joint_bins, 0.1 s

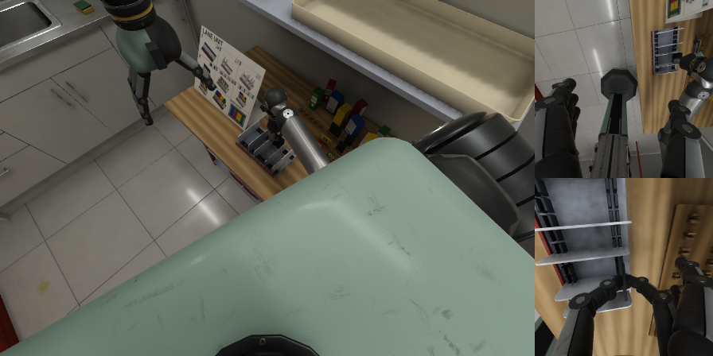R joints 9 8 3 91 -1 -98 72, 524 -344 98, 3 -14 -99, 24 -96 14, 0, tips 0 -9 144, 23 78 145, 0 7 146, -23 78 145. L joints 130 3 -110 92 -71 39 -91, 484 -39 503, 0 0 -100, 0 -100 0, 126, tips 0 76 145, 23 -74 147, 0 -74 147, -23 -74 147. Torso joints 917. Base. Head -31 66. Camera 106 -32 820, 35 -21 -91, -52 -86 0

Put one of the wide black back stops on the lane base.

127 128 128 127 128 130 128 0 128 128 128 128 128 128 128 128 128 128 128 128 128 128 128 128 128 128 128 255 128 128 128 128 128 128 128 128 128 128 128 128 128 128 128 128 128 128
